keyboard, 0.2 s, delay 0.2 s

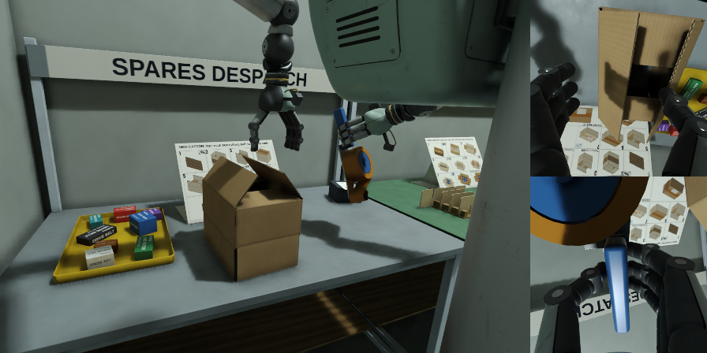R 267 101 931, -65 49 58, -69 -6 -72, 16, tips 0 -18 145, 23 16 147, 0 15 146, -23 15 146. L 27 107 749, 0 100 0, -87 0 -49, 95, tips 0 57 145, 23 -56 147, 0 -56 147, -23 -56 147. Base. Camera 1247, 1 25 97, 100 -3 0

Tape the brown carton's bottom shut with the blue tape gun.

R> a16 r9 w1 i1 q13 j4 x15
